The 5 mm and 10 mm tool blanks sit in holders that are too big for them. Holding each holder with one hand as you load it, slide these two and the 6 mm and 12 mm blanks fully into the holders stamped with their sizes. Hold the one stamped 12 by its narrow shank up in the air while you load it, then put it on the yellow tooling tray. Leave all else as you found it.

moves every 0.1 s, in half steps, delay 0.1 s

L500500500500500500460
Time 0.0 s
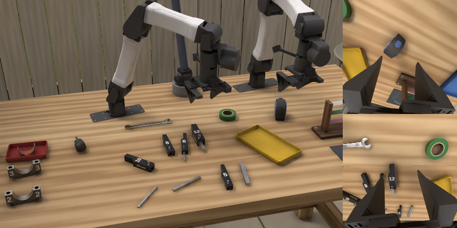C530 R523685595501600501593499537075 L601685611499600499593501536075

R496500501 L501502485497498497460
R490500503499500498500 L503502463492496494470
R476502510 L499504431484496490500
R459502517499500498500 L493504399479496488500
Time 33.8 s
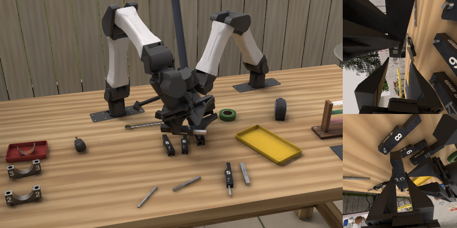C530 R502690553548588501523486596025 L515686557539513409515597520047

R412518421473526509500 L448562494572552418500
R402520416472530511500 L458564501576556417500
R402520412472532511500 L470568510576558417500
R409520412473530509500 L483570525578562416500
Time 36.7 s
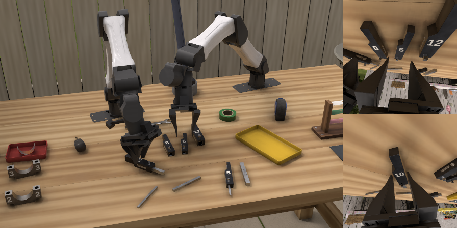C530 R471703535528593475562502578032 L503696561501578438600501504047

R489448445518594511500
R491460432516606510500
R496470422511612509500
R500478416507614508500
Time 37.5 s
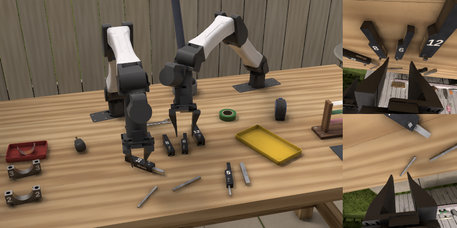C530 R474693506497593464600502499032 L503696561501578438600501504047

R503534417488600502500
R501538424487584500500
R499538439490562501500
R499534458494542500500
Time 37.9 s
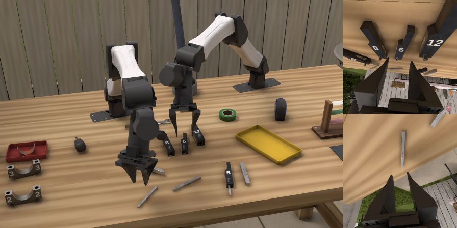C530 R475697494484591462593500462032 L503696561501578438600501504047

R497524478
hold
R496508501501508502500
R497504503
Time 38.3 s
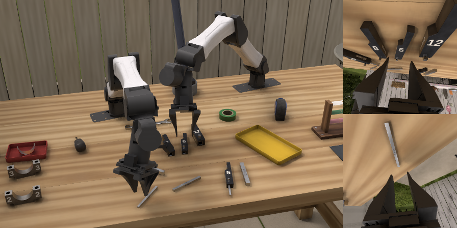C530 R475700490480590462587499451032 L503696561501578438600501504047

R498504501 L501506502
R500506487494504500500 L492508496499500504500
R499512477491504499500 L486514490496500508500
R499528477491506499500 L485528492
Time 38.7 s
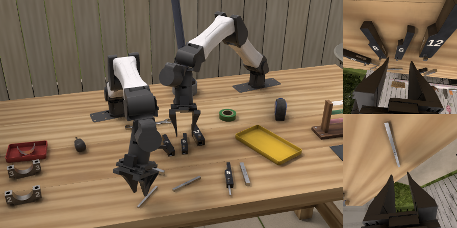C530 R475701490479590462587499450032 L503697561501578438600501504047

R499534477 L486536494
R500540485494504500500 L489540499499500504500
R498536492496504501500 L494536500
R498526494496504501500 L496528499501498502500
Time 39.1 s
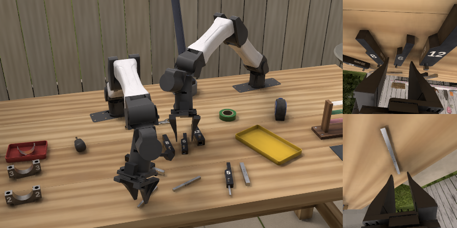C530 R475708489478590462586499449032 L503702561501578438600502503047

R497516497498504501500 L496520499
R497508497
R499504496498502501500
R499504496
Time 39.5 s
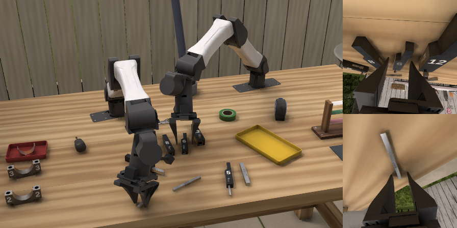C530 R475709489478590462586500449032 L503704561501578438600502504047

L497506499
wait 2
R499504496498502501468 L496502499501500502460
L495502497501500502460
L495502497501500502467
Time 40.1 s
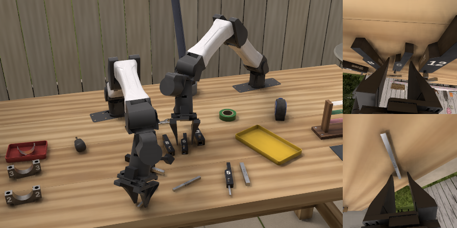C530 R475709489478590462586500449032 L503705562501579438600501504033

L497502499
hold
hold
R498502501 L498500501
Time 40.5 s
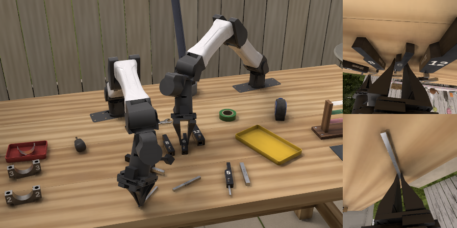C530 R475709489478590462586499449005 L502705561501579438600502504021

R501496510506502500500 L502488506504502499500
R507484515507502496500 L503472510504504499500
R533454479492500482500 L492446496500510506500
R564428439473498462500 L481424481495518516500
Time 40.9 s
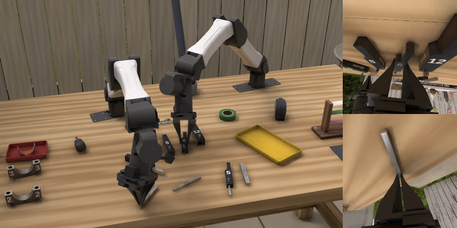C530 R475708489479590462586499449005 L503703562501579439600502503021

R603412408453494439500 L479410467490526526500
R632406401441488420500 L488406462487532531500
R647402423436480407500 L505412465486536534500
R653386446432474400500 L520418470484538535500
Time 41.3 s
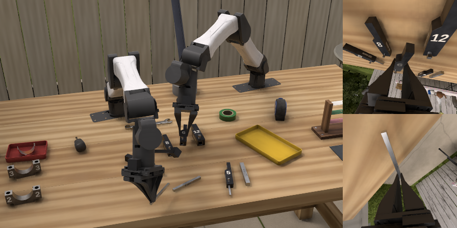C530 R488698480504584446583467454005 L504692558486577438599512493021

R650374483432466400500 L530422476481540533500
R641362520433458402500 L535422478479540532500
R623362561434452408500 L540424481476536529500
R602364593439448415500 L542430486476528524500
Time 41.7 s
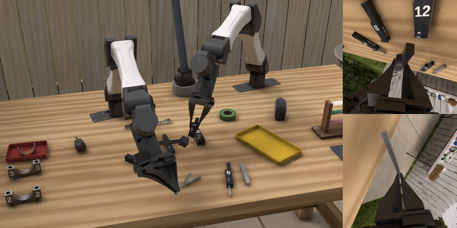C530 R503689483538564434568432473005 L512685556471573438596522481021

R580372619444448425500 L535444493
R561384636450450436500 L526458496
R539408641460456448500 L511470494488510508500
R520434634469464462500 L500476494
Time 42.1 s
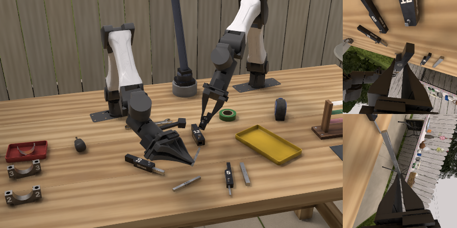C530 R512679501568535436546411500005 L520680557462567437592527473021

R508460609479476473500
R504480583486486483500
R505488555 L491478490
R509490533494496494500
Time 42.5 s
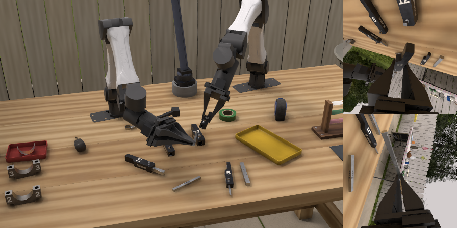C530 R513676518578522442535407511005 L520680557461567437592527472021

hold
hold
hold
hold
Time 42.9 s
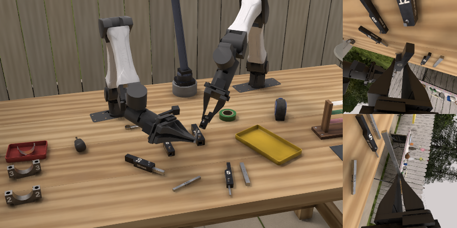C530 R514676521579520443533407513005 L520680557461567437592527471021

R506488506496504493500
R509488514494508489500
R511490520494508487500
R509488520
R508486518495504491500 L490476489490502507500
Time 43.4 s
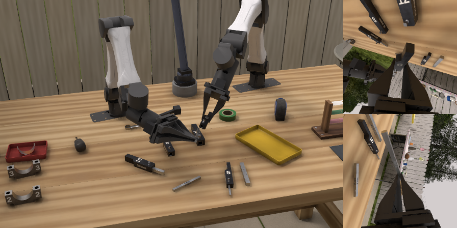C530 R515677524579519442532406512005 L520680557461567437592527471021

R509486520496500495500 L489474485488502508500
R511494522501498497500 L487468479484502509500
R511500522506496498500 L485464473482500510500
R512502519508494498500 L483460472
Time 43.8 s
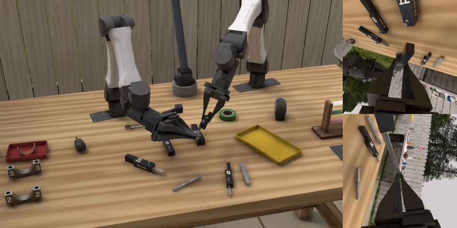C530 R516677527579517441530406513005 L521680557461567437592527471021

R513500515 L481460473480502511500
R515496514509492495500 L479460475
R518490511508494493500 L477460476483502512500
R513486506506498492500 L478462478483504512500
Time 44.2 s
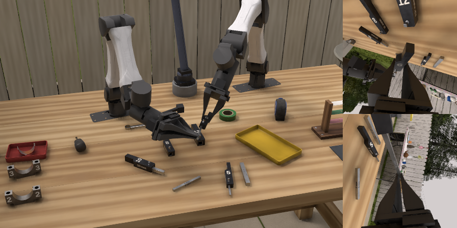C530 R517676527579517441530405513005 L520680557460566437592527471021

R509482501505504490500
R500488506509508489500 L481462479485504511500
R493496511511510488500 L482460478482502510500
R490502516510510491500 L483462480484502509500
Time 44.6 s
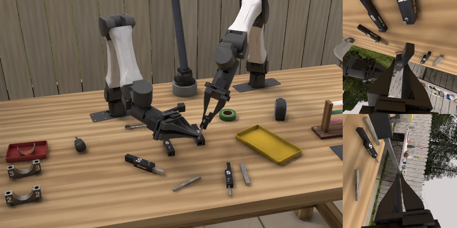C530 R517676527577517439529405510005 L520680556461566436592527471021

R490504516508508493500 L485466480
R494504514
hold
hold
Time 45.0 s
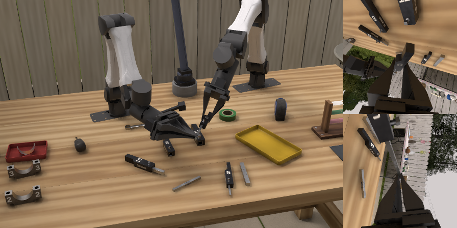C530 R515677528574518436527404505005 L520680557461566436592527471021

hold
R507498517500496500500 L488456468480498509500
R508500525501494502500 L488450462476498510500
R510500530 L489448459474496511500
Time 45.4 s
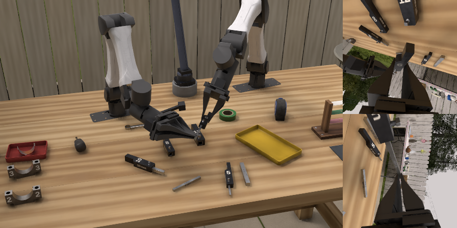C530 R515677529574518435527404505005 L520680557461566436592527471021

R510502532502494499500
R512506536504494499500 L486454464478498509500
R512508538504496499500 L486456464
R512508542 L488460468480498509500
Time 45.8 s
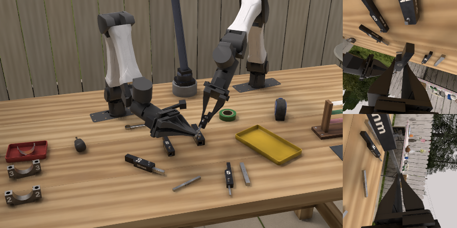C530 R516677532573517434528404506005 L520679556461565435592527471021

R512508542504498499500 L488464470482498508500
R512508544504500499500 L489466472483500507500
R514508544 L489470474
R514510544504498499500
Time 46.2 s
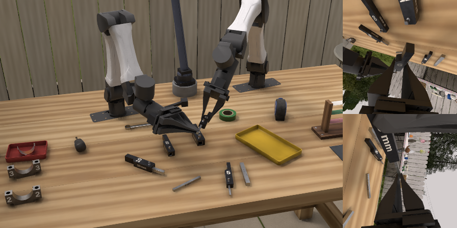C530 R517678537573517434528404506005 L520679556461566435592526472021

R515510539504496499500 L490470476486500509500
R509506529504498499500 L489474480488500508500
R505502515502500499500 L488476483490502507500
L488476483
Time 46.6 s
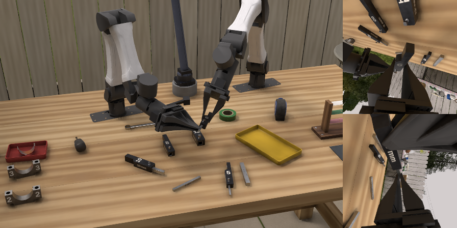C530 R518679541572517433528404506005 L521680557461566436592526471021

hold
L488474481
R505500509
R500500500500500500500
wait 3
R501500502500500500523
hold
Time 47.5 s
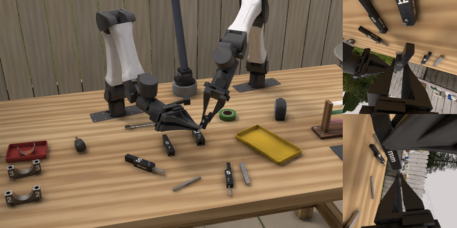C530 R518679541572517432528404505007 L521680557461567436592526471021

hold
hold
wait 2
R495504510503496501500 L498486492497498503500
R485506519505494503500 L504494499501494502500
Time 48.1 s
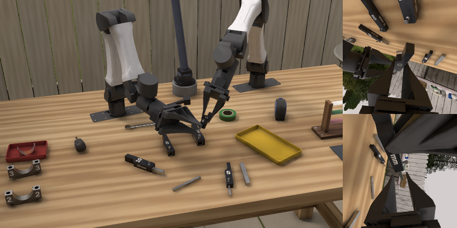C530 R518679541572517433528404506028 L520679556461565435592526471021

R462504525506498504500 L516508503507484496500
R437502525504504505500 L524526509515472489500
R408500513503516503500 L519544513522454476500
R387502501501526504500 L502558514525442467500
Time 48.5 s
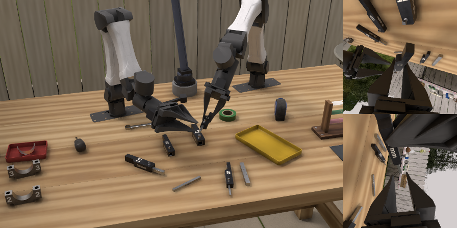C530 R514678543571518432528404505028 L521681557464568436593525474021

R374500486501536502500 L457562510517442463500
R368498475501542502500 L420562505507450464500
R367494459500544500500 L394558498496464474500
R371492447500544500500 L395556494487476487500
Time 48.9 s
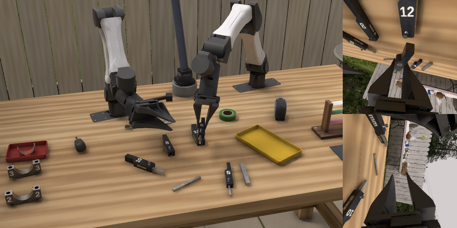C530 R493675541556516419529404501028 L512690558490578438599511497021

R372494436500544500500 L429558500489486493500
R373492432502542499500 L466560500492490494500
R379486424500540500500 L494550496494492496500
R391482422500534500500 L506542492495492497500
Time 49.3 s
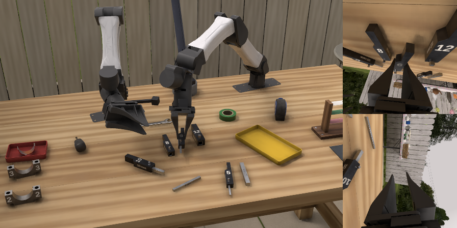C530 R473674531536515408529404495028 L500700560498578437600505502021

R413484433500526500500 L505528490496494499500
R437490449500520500500 L503516489
R462498468 L501508489494496502500
R480502483
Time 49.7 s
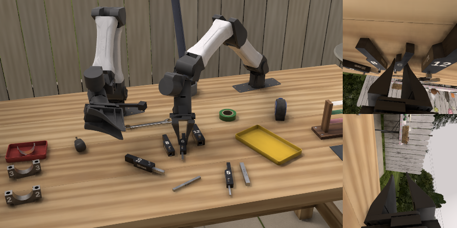C530 R460671522524514404528404493028 L502705561500578438600502503021

hold
hold
L500506487494496502520
hold
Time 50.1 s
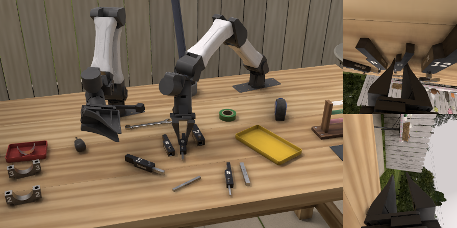C530 R458672520521515403528404491028 L502705561500578438600503503021

L499504490496496501500
L503504491
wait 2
R501498497500500500516 L508496506503500495500
R506496498499498503500 L514486518508504493500
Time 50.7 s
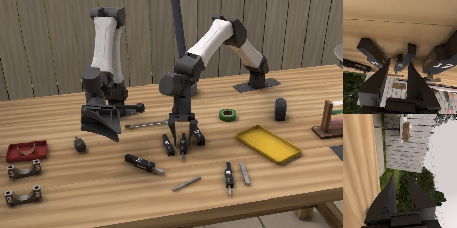C530 R458672520521515403528404491028 L501705561499578437600504503041

L517468513510506493500
R502498499 L521454500508508493497
R496510499505502503500 L534452470505510496500
R492522502511504503500 L552468447
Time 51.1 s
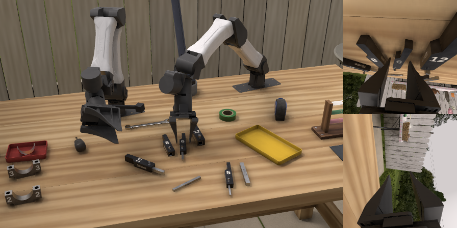C530 R459671520522515404528404492044 L502700560499578438600503502038

R501540510521504506500 L581490432506508494500
R519558521532502509500 L601508423506506492500
R550568538540496512500 L614514423508506491500
R576578553546488519500 L620514423506506492500
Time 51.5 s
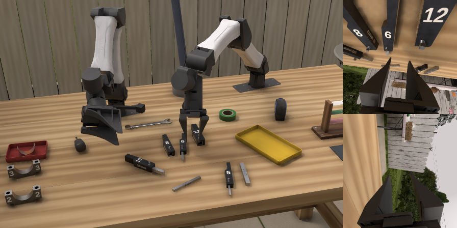C530 R460674520521520404529405487044 L512697550500578438600502502038

R595584568550482526500 L625514424504504492500
R602588581552476531500 L625514430504504494500
R598590595552472538500 L621510438504502494500
R588590604552470544500 L610506450503500497500
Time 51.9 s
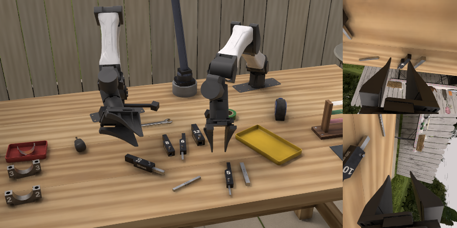C530 R475681528529537412539411475044 L532698538503579438600499504038

R579586613550468551500 L584502467503500497500
R571582622548464558500 L556504484503500497500
R558576628544460566500 L528506495
R542570631540458571500 L509506501504502499500
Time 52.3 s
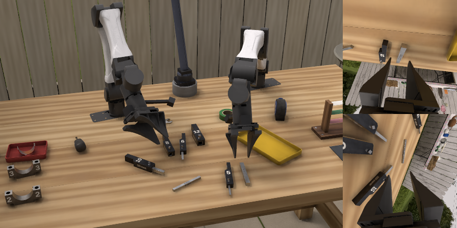C530 R494690544536562430562428468044 L548698530506578438600498507038

R533562634533454577500
R525550635529448583500
R520540634521442586500
R516534629514438588500
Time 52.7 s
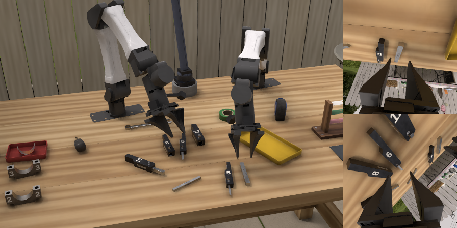C530 R506696562530580448587455480044 L548697530506578438600498507038

R524524620505438580500
R534516607499440570500
R537508583496450554500
R534504559495462537500
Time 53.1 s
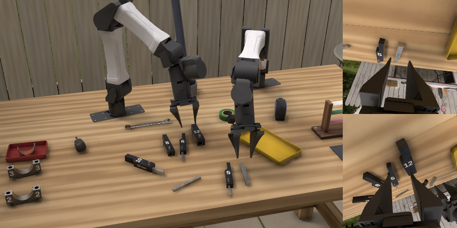C530 R515699580517589458598486510044 L548697530506578438600498507038

R515504533
R500502515497488516500
hold
hold
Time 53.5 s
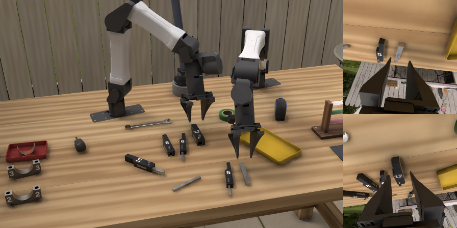C530 R520699586513590459597497523044 L548697530506578438600498507038

R506506492497498499500 L498506494496498501500
R515514487496500493500 L494508489492496502500
R515526487 L492518488
R511534490 L488518489
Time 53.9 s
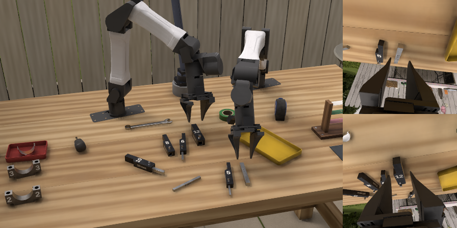C530 R519700586512590458597498523044 L548699530506579439600497507038

R504538494 L491520490492498502500
R497536499497498499500 L494522496496498501500
R496530501498498501500 L498516494
R496524501499498503500 L499512496498498501500
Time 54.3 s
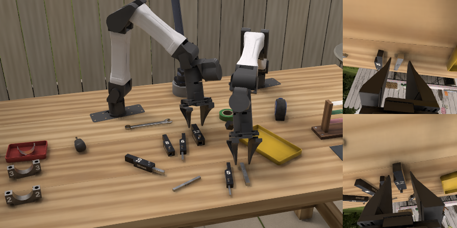C530 R519705585513590458597497523044 L547704531506579439600498507038

hold
hold
hold
R501502496
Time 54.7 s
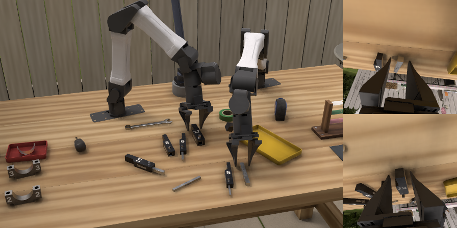C530 R518708586512590458597498523044 L547706531506579439600498507038

R501502496498500501460 L501500497497498499462
R499502496498500501460
R499502496498500501461
hold
